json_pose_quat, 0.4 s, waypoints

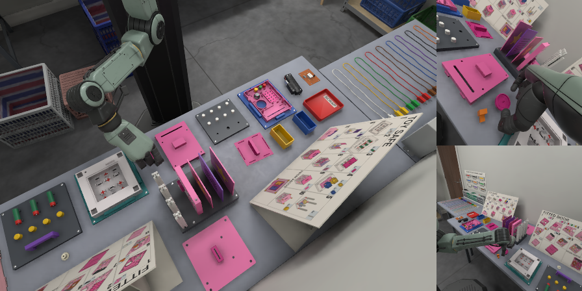R 437 -57 34, 0 0 -100, 75 66 0, 33, tips 21 20 132, 21 92 134, 8 52 90, -13 49 79. Base. Camera 803 97 770, -44 10 -89, 19 98 1
{"arm": {"position": [0.437, -0.057, 0.034], "rotation": [0.002, 0.413, 0.911, -0.002], "gripper": 0.033, "thumb": [0.021, 0.020, 0.132], "index": [0.021, 0.092, 0.134], "middle": [0.008, 0.052, 0.090], "ring": [-0.013, 0.049, 0.079]}, "base": [0.000, 0.000, 0.000]}

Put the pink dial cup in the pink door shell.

{"arm": {"position": [0.434, -0.054, 0.013], "rotation": [-0.003, 0.417, 0.909, -0.001], "middle": [0.007, 0.052, 0.089]}}
